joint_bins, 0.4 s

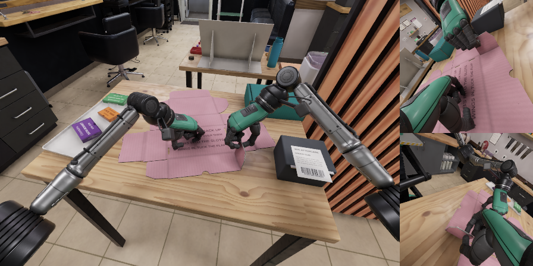R joints 53 37 -31 89 88 -98 -55, 491 -168 42, -13 0 -99, -4 100 0, 0, tips 18 36 106, 19 55 108, 6 44 74, -10 40 66, -22 39 60. L joints 55 17 -44 85 57 -73 -24, 557 -19 -4, 1 -1 -100, -41 91 -2, 17, tips 14 -25 104, 17 -69 105, 6 -43 74, -9 -40 65, -21 -39 59. Torso joints 202. Base. Head -6 34. Camera 162 -9 433, 71 -9 -69, -10 -99 2

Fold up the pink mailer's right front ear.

127 129 128 130 128 128 129 0 129 137 123 130 120 122 128 128 125 128 128 125 128 129 126 131 129 130 133 129 123 132 94 130 133 129 128 124 129 128 128 128 128 128 128 128 128 128 128 128 128 128 128 128
